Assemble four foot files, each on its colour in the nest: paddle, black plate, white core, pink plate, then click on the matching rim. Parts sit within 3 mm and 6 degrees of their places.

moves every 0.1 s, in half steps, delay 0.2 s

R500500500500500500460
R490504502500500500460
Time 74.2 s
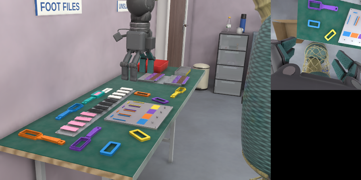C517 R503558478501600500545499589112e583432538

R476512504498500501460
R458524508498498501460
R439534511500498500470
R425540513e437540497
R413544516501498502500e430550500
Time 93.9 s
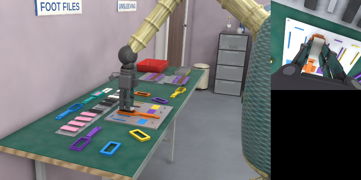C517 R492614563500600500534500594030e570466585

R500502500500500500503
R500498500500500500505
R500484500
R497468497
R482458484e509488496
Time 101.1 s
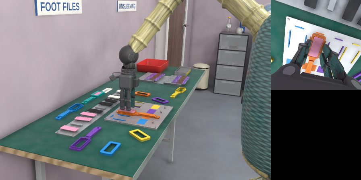C517 R493612563500600500534500594037e571465585

R523484597500504500500e556510554
R525496602500504500500e553518557
R527500606499504498500e549518553
R526500604500504500500e547518547
R525500602502504499500e546520545
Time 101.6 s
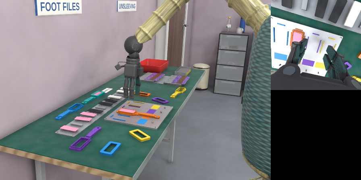C517 R498605584500600500537500593060e586465598

R525500602502504499500e544520542
R526500604502504499500e544522540
R525500602502504499500e543524538
R524500601500504500500
R524506594500504500500
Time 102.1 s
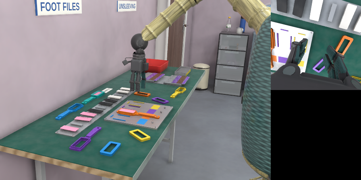C517 R505605613500600500540500592060e599471611

R521512583502504499500
R513522560503504501500
R508532538503504501500e501526517
R505534517
R502526504
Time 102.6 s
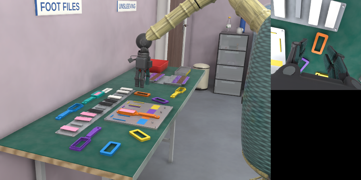C517 R511608636500600499543501590060e606478619

R499512498
hold
hold
hold
R499500498
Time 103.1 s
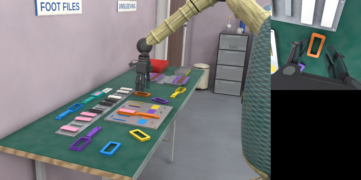C517 R512613639500600500544500590060e605481620

hold
R498498496
hold
hold
hold
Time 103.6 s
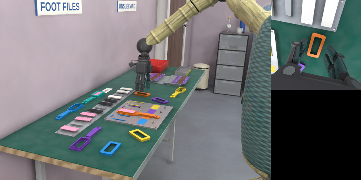C517 R512614638500600500544500590060e605481620

R499512498
R499526498
R500530500
R500526500
R499516498500498500500
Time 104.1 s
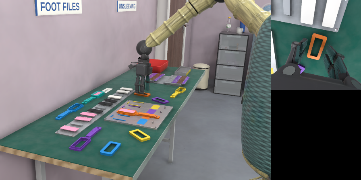C517 R512617638500600500544500590060e603482620

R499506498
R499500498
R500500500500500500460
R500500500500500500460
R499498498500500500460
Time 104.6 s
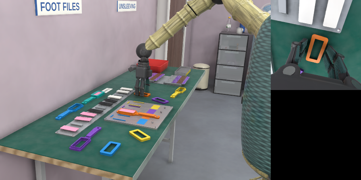C517 R512620638500600500544500590059e601484621

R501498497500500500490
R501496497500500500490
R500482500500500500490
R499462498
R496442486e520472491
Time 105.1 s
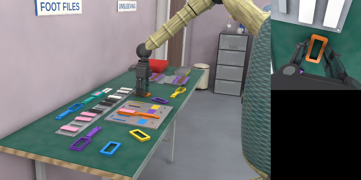C517 R512620638500600500544500590045e602484621

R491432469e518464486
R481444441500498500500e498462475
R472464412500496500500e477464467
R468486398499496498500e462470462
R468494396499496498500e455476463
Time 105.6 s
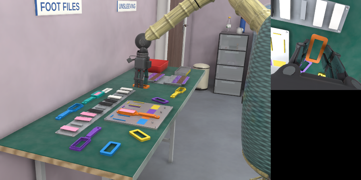C517 R509606629500600500543500590045e605476617

R467500394500496500500e453480462
R466500397500496500500e452480460
R468500396498496501500e451482458
R467498394498496501500e452484455
R467498394e451486454
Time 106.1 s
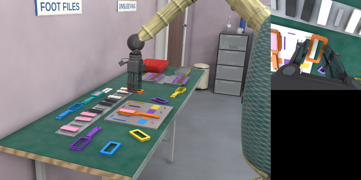C517 R500605601500600501539499592045e592469606

R467500399500496500500e451488452
R468502403e453490453
R472504412498496501500
R478510429498496501500
R484518448498496501500
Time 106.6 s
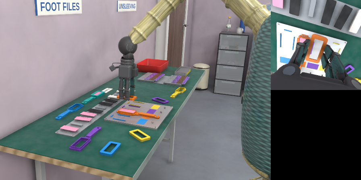C517 R491605573500600501536499593045e578465592

R491522469
R498520490
R500512500500500500500
hold
R500500500
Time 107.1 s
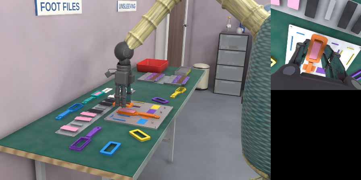C517 R488610564500600500534500594045e570466586

hold
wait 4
R501500502
hold
hold
hold
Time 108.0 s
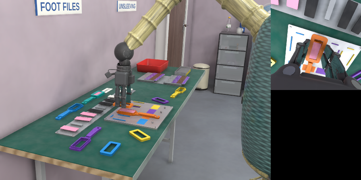C517 R488610564500600500534500594045e570466586

R513508494
R522518490
R524524490e498502501
R518522492
R512518497
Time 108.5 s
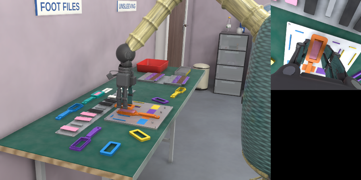C517 R490612563500600500534500594045e570466585

R504512498
R500512500
R500514500
R500518500
R500526500
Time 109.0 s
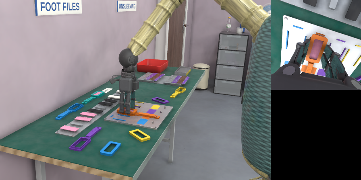C517 R493617562500600500534500594045e568467585

R500532500
R500536500
hold
R500534500
R500522500
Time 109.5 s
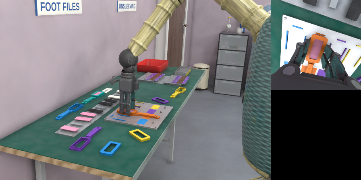C517 R493617562500600500534500594045e567468585

R500508500
R500500500
R500494500
R500492500
hold
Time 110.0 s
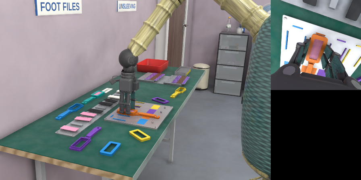C517 R493617562500600500534500594045e568467585

hold
hold
R501504497
R501506497500500500510
R500504500500500500509
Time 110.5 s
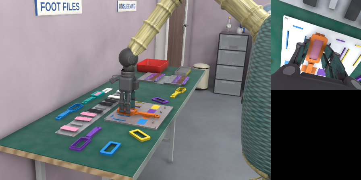C517 R493616563500600500534500594045e568467585

Re501504506
R500500500
R500498500
R499484498
R497466499500502500500
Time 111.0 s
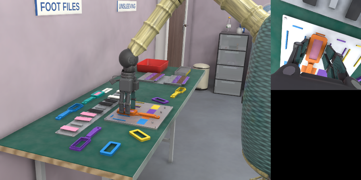C517 R493617563500600500534500594054e568467585

R481452497500514500500
R456450495500528500490e498486481
R422464492500544500500e470502465
R395482489500556500500e442518451
R381494487500560500500e425532443
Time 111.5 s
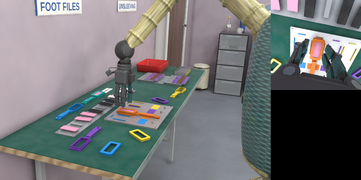C517 R486607562500600500548500588044e570464583

R377498488500560500500e424540441
R378500490500560500500e425548439
R380500489501562502500e427552438
R381502489501562502500
R386502489501560502500
